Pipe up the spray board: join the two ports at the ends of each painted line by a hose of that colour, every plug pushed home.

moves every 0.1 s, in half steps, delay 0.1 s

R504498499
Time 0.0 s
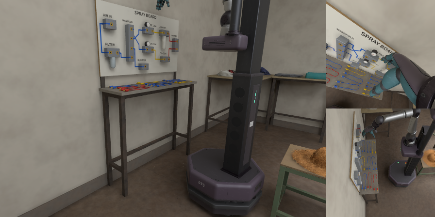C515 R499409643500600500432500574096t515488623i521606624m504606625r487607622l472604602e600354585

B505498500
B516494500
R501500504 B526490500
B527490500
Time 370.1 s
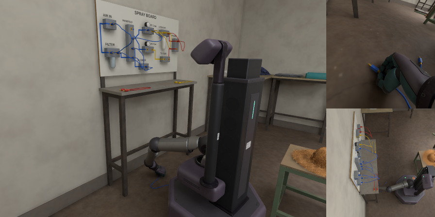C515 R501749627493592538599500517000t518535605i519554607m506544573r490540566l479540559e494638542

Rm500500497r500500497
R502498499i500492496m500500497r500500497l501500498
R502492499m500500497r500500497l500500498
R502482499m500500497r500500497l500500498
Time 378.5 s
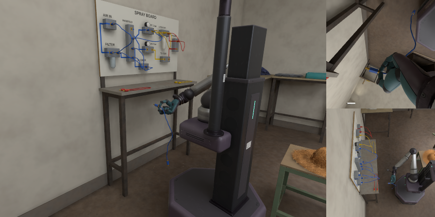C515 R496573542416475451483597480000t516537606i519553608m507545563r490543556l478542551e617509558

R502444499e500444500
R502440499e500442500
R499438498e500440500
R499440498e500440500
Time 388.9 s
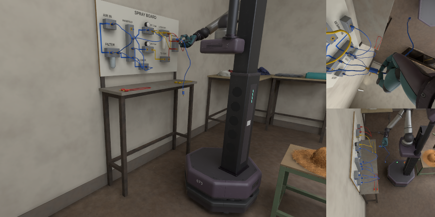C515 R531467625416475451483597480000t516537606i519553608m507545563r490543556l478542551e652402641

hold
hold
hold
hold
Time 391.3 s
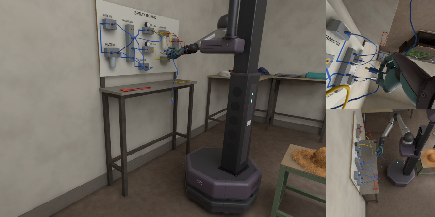C515 R505487627414459469476585454000t517537606i521553608m506545563r490543556l478542551e636437664

R380508552492500509500t501510495e395556528
R399482564503492508500
R420462570510486505500
R444456564516482503500t502506497i498494496
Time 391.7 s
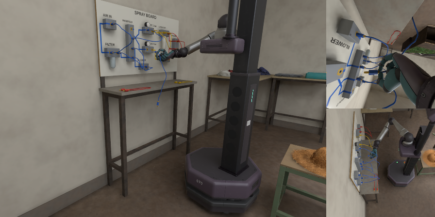C515 R487489635417454470472582450000t516538606i522553608m507545562r490543556l478542551e620449669

R461456553517482500500t502504498i498495497m500500501
R478468533513488500500m500500502r500500501
Rl500500501
Ri500495497
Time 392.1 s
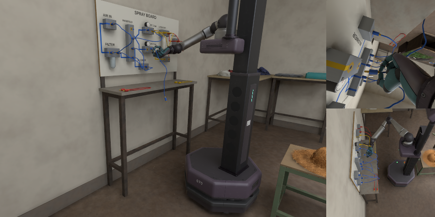C515 R481484642420456460476586454000t515537606i520553608m507545563r490543556l478542551e609439670

R501496502
Rm500499501r500499501l501499501
Rm500499502
Rr500499502l501499502
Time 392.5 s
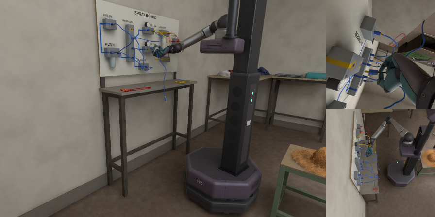C515 R481483643420456458476586455000t515537606i519553608m507544565r490542558l478541553e608438670

Rm500500502
Rm500500502r500500502
R503500497l500500501
hold
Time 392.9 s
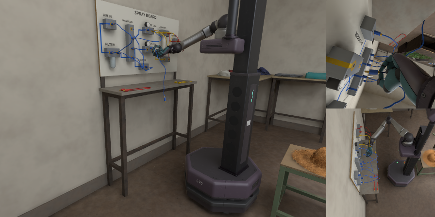C515 R481483643420456458476586455000t515537606i519553608m507544567r490541560l479540554e608438670

Rm500500501
hold
hold
hold
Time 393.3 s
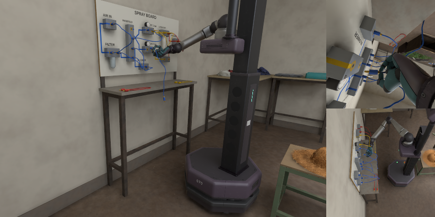C515 R481483643420456458476586455000t515537606i519553608m507544568r490542560l478540555e608438670

hold
hold
hold
hold
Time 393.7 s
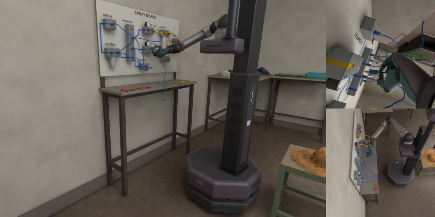C515 R481483643420456458476586455000t515537606i519553608m507544568r490542560l478540555e608438670

hold
hold
R498502501496496495500
R493504504493494492500
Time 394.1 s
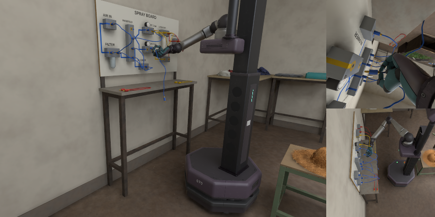C515 R481483643420456458476586455000t515537606i519553608m507544568r490542560l478540555e608438670

R489508506489492487500
R489508506488492485500
R489506506
R488502508
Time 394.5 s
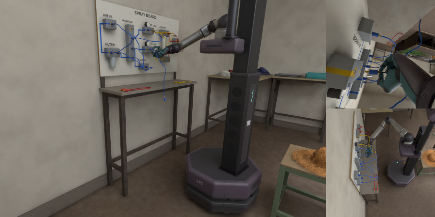C515 R479485644419459458484585450000t515537606i519553608m507544568r490542560l478540555e604436670

R488502508
R489500510
R490498508
R492496507
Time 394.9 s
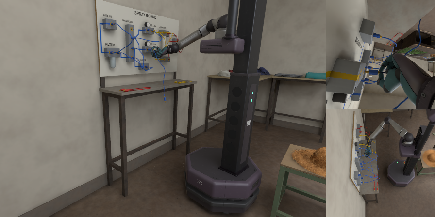C515 R477485646419460457485584448000t515537606i519553608m507544568r490542560l478540555e601436670

R492496509m500500499r500500499
R494494508m500501498l500500499
Rr500500498l500501498
hold
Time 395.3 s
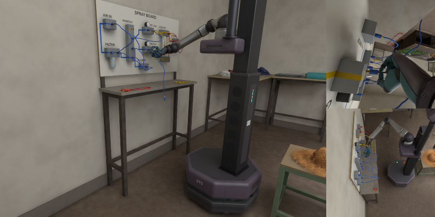C515 R476485646419460457486584448000t515537606i519553608m507544567r490542560l478540555e599436670

Rl501500500
Rm500499501r500500501
hold
Rr500500502l500500501
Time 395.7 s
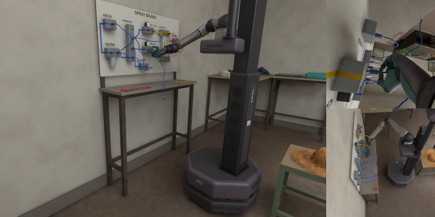C515 R476484647419460457486584448000t515537606i519553608m507544567r490542559l479540554e599436670

Rm500500501
R498496505m500500502l500500501
R492494509504504505500r500499501l501499502
R489492512507508508500m500500502r500499502
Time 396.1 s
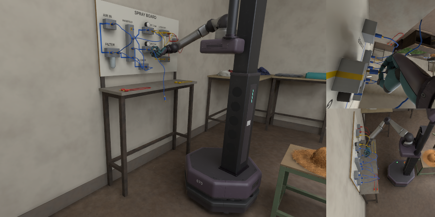C515 R476484647419460457486584448000t515537606i519553608m507544568r490541560l478540555e599436670

R486492515
R486492520t503505498i501494497
R484492520t503507497i501493496
R484494522
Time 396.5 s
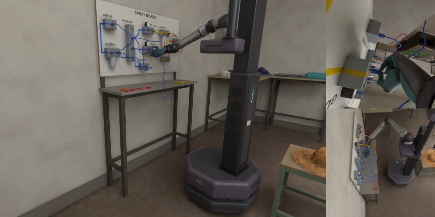C515 R475484648419458458481585451000t515537607i519554608m507543570r490541562l479539556e600437670

R482494527t504508496i502491496m500500499r500500499
R479496531
Rt504508496i502489495l500501499
hold
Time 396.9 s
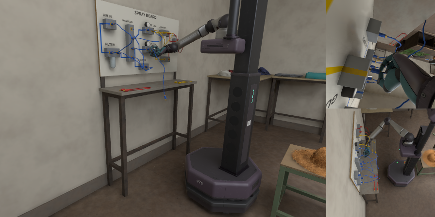C515 R475483648420458458482585450000t516538606i520555609m507544569r490541562l479539556e598437670

Rt503509495i501488494r500501499
R479498532503504501500
Rt504510494i502487493m500500499l500500499
hold
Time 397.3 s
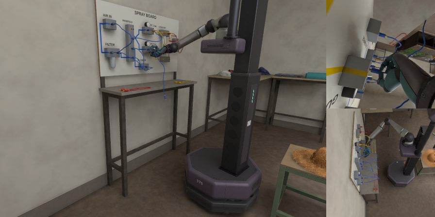C515 R475483648420458458482585450000t515539606i519555608m507543569r490541561l479540555e598437670

Rt504511493i503485492m500500498r500500499
R484496527
R492496520t504512492i503484491l500500499
R500498513
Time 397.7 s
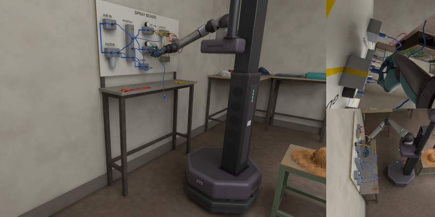C515 R475483648420458458482585450000t515539606i519556608m507544567r490541560l478540554e598437670

R501498510t505513492i504483490m500501499r499501499
hold
R496496514t505515490i504483489l501501499
R492496520
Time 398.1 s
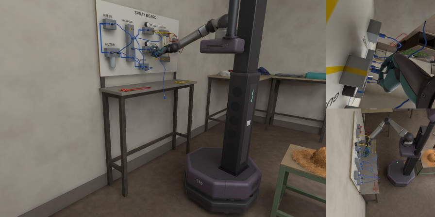C515 R475483649419458458481585451000t515538607i519555608m507544566r490542559l478540554e600436670

R489496525
R484496529t505517489i504482488m500500499r500500499
R481498532e487508500
R479498532t505517488i504481487r500500498l500500499
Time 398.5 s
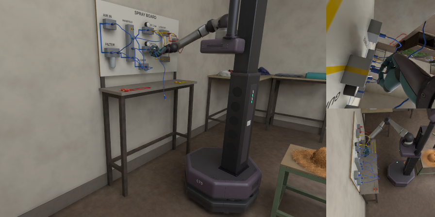C515 R475483649420458458482585451000t515539607i519555608m507544565r490542559l479541553e599436670

R479498532
Rt505518487i505479486m500500499
hold
Rt505519486i505478485r500501499
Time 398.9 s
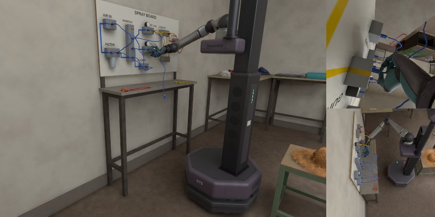C515 R474483650420458457482585451000t515539606i519555608m507544564r490542557l478541552e598437670

hold
Rt506520485i505478484m500501499l500501499
hold
hold
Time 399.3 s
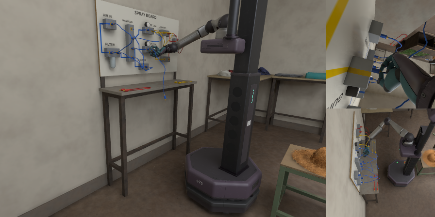C515 R474483650420458457482585450000t515539606i519555608m507545564r490543557l478542551e598438670

R492498513503502501500t506518487i505480486
R498498501501500502500t504508494i502490493m499499504r500499502l500499501
R499498498t503494499i500505498m499498507r500499505l501499504
R502498499500498500500t503488501i499511499m500498509r500498505l501498505
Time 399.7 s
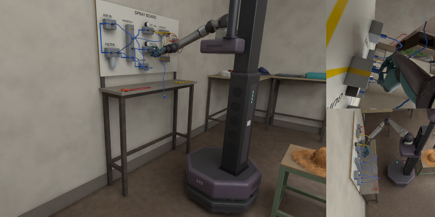C515 R474483650420458458481585451000t515539606i519555608m506544565r490542557l478541552e598438670

R503500501t502487502i498512500m500500506
R505500502t503487503m500500504r500500502
R510502505t502494500i500502500r500500502l500500502
R519506506t500500499r500500502
